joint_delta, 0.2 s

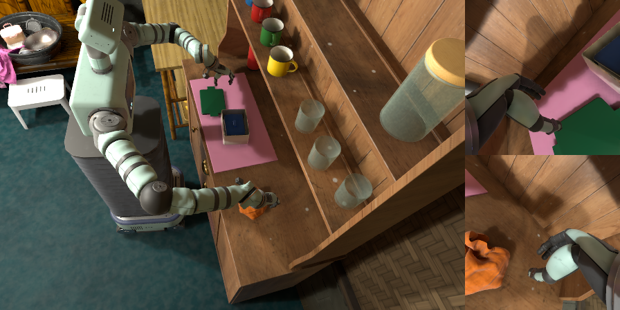R joints 84 81 -99 82 110 -36 16, 570 -427 142, 0 0 -100, 99 17 0, 28, tips 13 19 104, 18 60 105, 3 60 105. L joints 43 50 -37 124 75 -120 108, 460 190 138, -1 -1 -100, -99 -15 1, 54, tips 13 -6 105, 17 -72 106, 3 -73 105. Torso joints 320. Base. Camera 329 -838 1234, 11 50 -86, 99 -9 7

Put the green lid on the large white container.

R555508459607345494701524t500487500i500513500m500513500 L415552542534450601415501t500500500i500500500m500500500
